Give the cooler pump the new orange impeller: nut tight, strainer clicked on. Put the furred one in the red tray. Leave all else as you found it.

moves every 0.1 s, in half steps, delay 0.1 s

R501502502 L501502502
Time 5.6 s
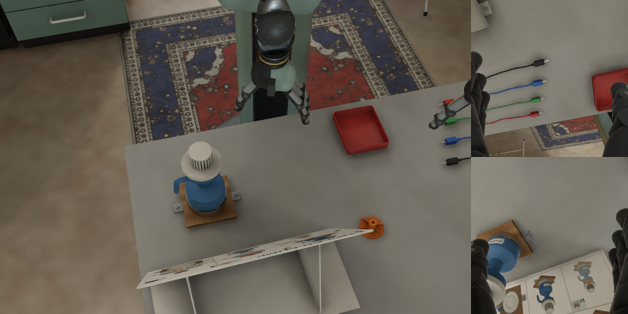C554 R510728449501600501599500488126t500425645i523574647m500574647r477574647e442633468 L613726432500600501401499513126t500576645i523426647m500426647r477426647e641637499

R495490491500508500500t500503500i500496500m500496500r500496500 L482502508e485480492
R483472472500518500500t500507500i500493500m500493500r500493500 L452502515e474466491
R470458453500526500500t500510500i500491500m500491500r500491500 L423500522e472466486
R462454439500528500500t500510500i500490500m500490500r500490500e496464527 L405500526
R458456429498526501500t500509499i500490499m500490499r500490499e502464525 L398502528498500501500
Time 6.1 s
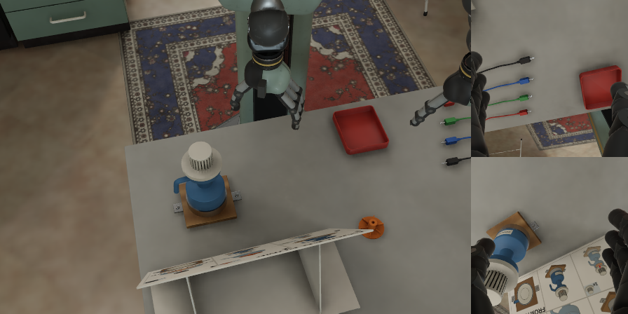C554 R506721441501600501596500473114t500433646i523565647m500565647r477565647e440631470 L601726435500600501401500513126t500576645i523426647m500426647r477426647e637632498

R457460424498526501500t500507499i500489499m500489499r500489499e504482513 L397504531
R455472420500528500500t500506500i500490500m500490500r500490500e509498501 L404502527e464482461
R452482417500528500500t500506500i500490500m500490500r500490500e518502496 L418502520e465484463
R452490417498528501500t500507500i500489500m500489500r500489500e528498497 L446502515e473486475
R455496418498526501500t500509500i500495500m500495500r500495500e536504493 L478502509
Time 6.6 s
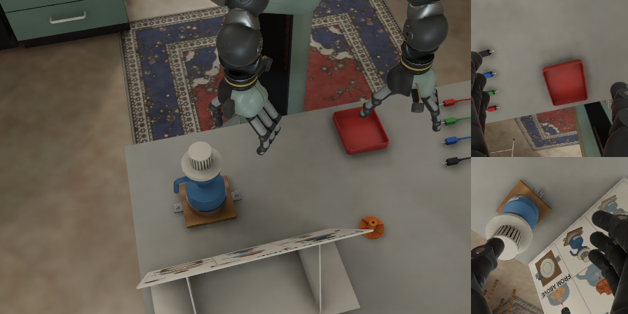C554 R493713418501600501586500450088t500443645i523549647m500549647r477549647e441627473 L576726441501600500401501513126t500576645i523426647m500426647r477426647e629627490

R459498425498526501500t500510500i500495500m500495500r500495500
R465500438498528501500t500510500
R476502459498520501500t500502500i500497500m500497500r500497500
R491502484t500513499i500490499m500490499r500490499
R500502500498502501500t500500499i500499500m500499500r500499500
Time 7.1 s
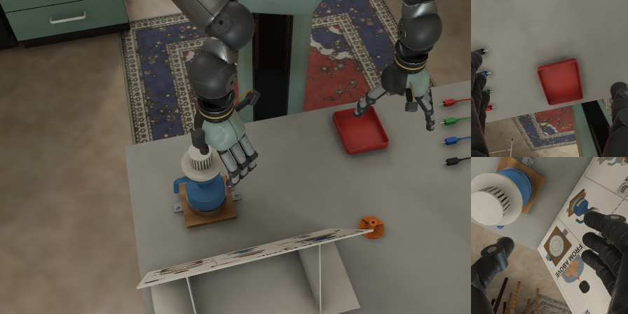C554 R483713401501600500574500432071t500453645i523542646m500542646r477542646e447630469 L575726441500600500401500513126t500576645i523426647m500426647r477426647e628627489

Rt500502499i500502500m500502500r500502500
Rt500499500
hold
hold
R502504506 L503504501
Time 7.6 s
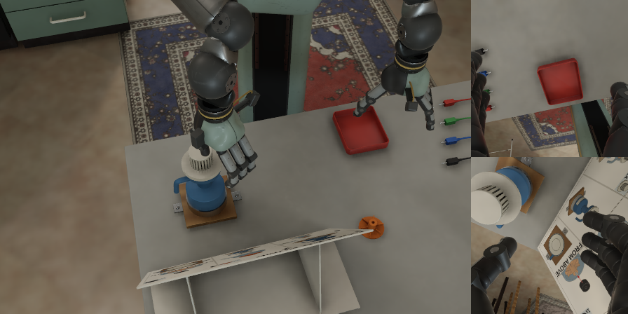C554 R483713401500600500573500432068t500456645i523542646m500542646r477542646e448630469 L575726441500600500401500513126t500576645i523426647m500426647r477426647e628627489

hold
L503502503
hold
hold
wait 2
L504500501500498500500
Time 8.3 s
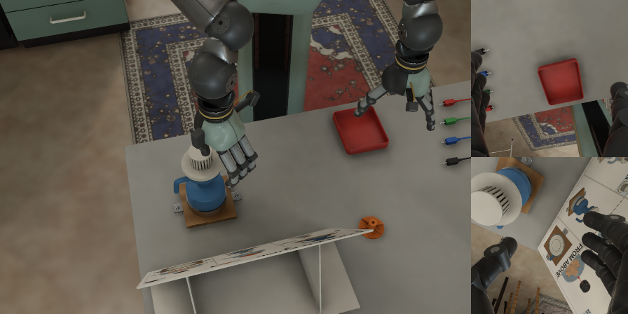C554 R484713402500600500573499432068t500456645i523542646m500542646r477542646e447630469 L575726442500600500401500513126t500576645i523426647m500426647r477426647e628627489

L508498499498496501500
L513498500498494501500
L517496501499492503500e506496511
L521496500497488505500e507498517
L523494499497486505500e511500520
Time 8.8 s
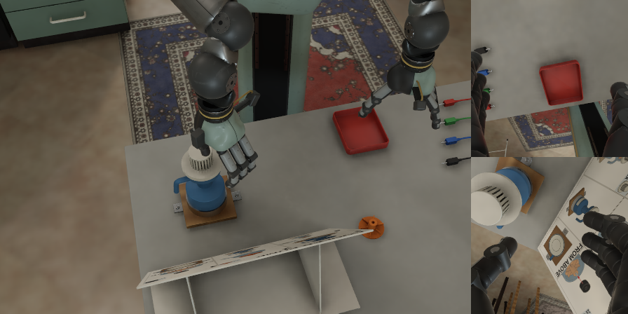C554 R484713402500600500573500432068t500456645i523542646m500542646r477542646e447630469 L578725441498600499400499508126t500576645i523426647m500426647r477426647e630627491

L527494498497486505500e512504519
L527494498497484505500e515506520
L529494499497482505500e518508524
L532494500496482508500e517508528
L530494501497480509500e520512531
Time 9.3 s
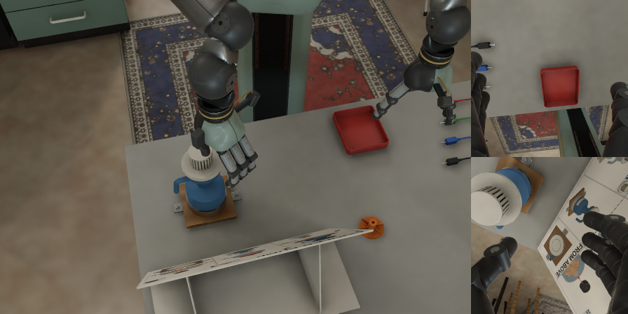C554 R484713402500600500573499432068t500456645i523542646m500542646r477542646e447630469 L585723440494600496400493493126t500576645i523426647m500426647r477426647e635630498

L530496503497480511500e520516529
L530500503499480511500e522518529
L528500504498478513500e522522529
L525502505499478515500e524530528
L520506504499478517500e523532526
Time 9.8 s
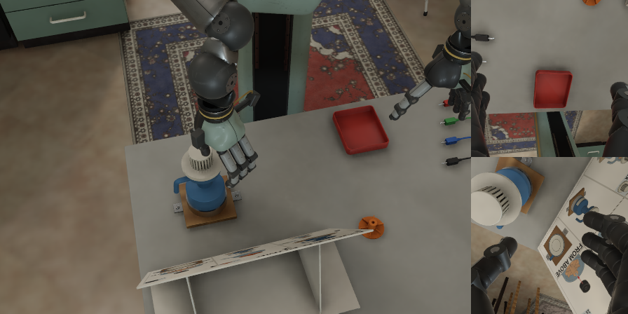C554 R484713402500600500573499432068t500456645i523542646m500542646r477542646e447630469 L592722440483598492405482474126t500576645i523426647m500426647r477426647e643637508

L516510505501478516500e520532523
L512510505502480518500
R501502504 L508512504502482520500
L501514504502482520500
L492516502505484522500e516548503
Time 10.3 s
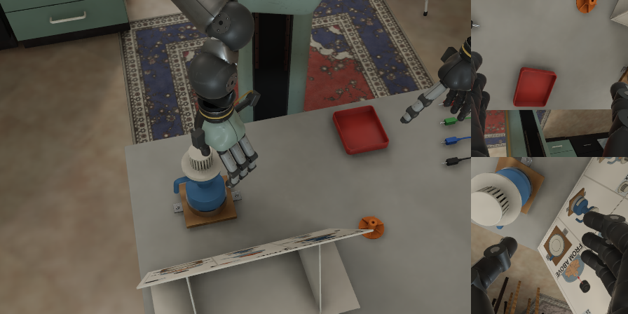C554 R484713402500600500573499432068t500456645i523542646m500542646r477542646e447630469 L594724440468594488417466456126t500576645i523426647m500426647r477426647e651649516

L484518501505488522500e515556495
L477520501505490522500e514560491
L472518498507492521500e513564483
L463518497507494521500e508568472
L455516496509496520500e505566465
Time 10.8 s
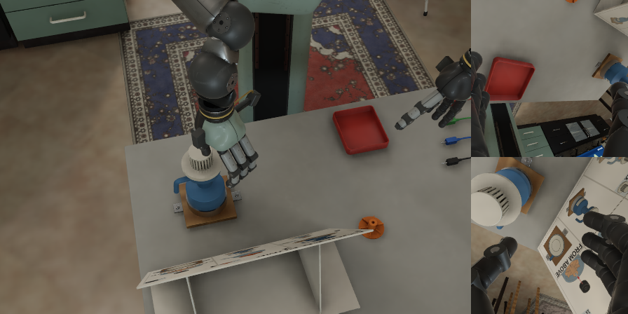C554 R484713402500600500573499432068t500456645i523542646m500542646r477542646e447630469 L587728439450586489430453446126t500576645i523426647m500426647r477426647e655664517

L450514495509500520500e501562458
L446512494508502518500e497558453
L441506494507504517500e491552446
Re508502499 L436506495509506514500e486548437
L436504495509508510500e483538434
